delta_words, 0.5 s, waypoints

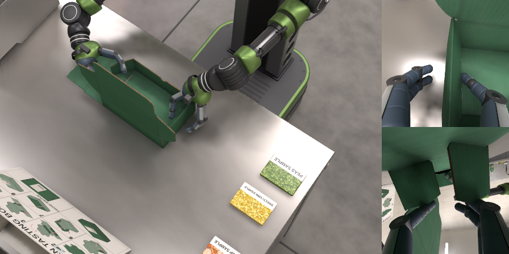R -236 1672 900, 79 11 -61, 62 -13 78, 36, tips 0 -27 146, 12 26 147, -12 25 147. L -36 1717 768, -39 76 -51, -80 0 61, 52, tips 0 37 146, 12 -32 147, -12 -32 147. Base. Camera 1752, -1 92 40, 100 1 0

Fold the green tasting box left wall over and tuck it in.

R right 3 down 12 away 1 tipaway 1 tipright 1 open 5t500494501i500497499m500500500 L left 7 down 5 away 4 tipaway 0 close 6t500493500i500500500m500500500 B500500500
